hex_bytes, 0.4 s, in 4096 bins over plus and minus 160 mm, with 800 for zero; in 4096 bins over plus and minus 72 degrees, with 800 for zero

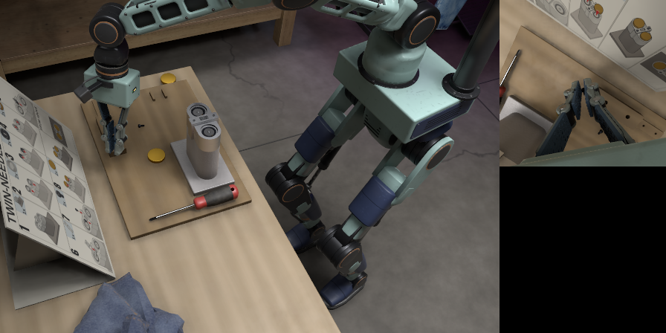R -205 961 834, -3 98 -20, -95 4 31, 8. Camera 1851, 7 77 64, 100 -9 0

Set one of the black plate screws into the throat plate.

6D947047086FAEB76CFFF
